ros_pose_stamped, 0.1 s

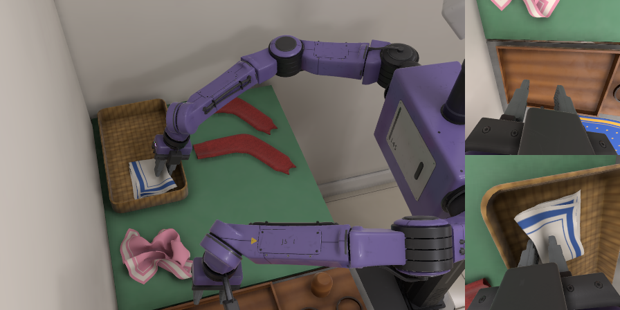R 708 -216 810, 34 3 -94, 94 8 34, 22. L 645 226 932, 17 2 -98, -98 10 -17, 44. Base. Camera 688 678 1976, -12 -61 -78, -98 19 1
right_pose: {position: {x: 0.7075, y: -0.2164, z: 0.8101}, orientation: {x: 0.668, y: 0.724, z: 0.127, w: 0.117}}
right_gripper: {position: 0.0222}
left_pose: {position: {x: 0.6445, y: 0.2260, z: 0.9318}, orientation: {x: -0.669, y: 0.738, z: -0.052, w: 0.071}}
left_gripper: {position: 0.0444}
base: {forward: 0.0000, left: 0.0000, turn_left: 0.000}

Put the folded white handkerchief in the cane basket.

right_pose: {position: {x: 0.7045, y: -0.2168, z: 0.8159}, orientation: {x: 0.667, y: 0.724, z: 0.127, w: 0.117}}
left_pose: {position: {x: 0.6442, y: 0.2261, z: 0.9318}, orientation: {x: -0.669, y: 0.738, z: -0.052, w: 0.071}}
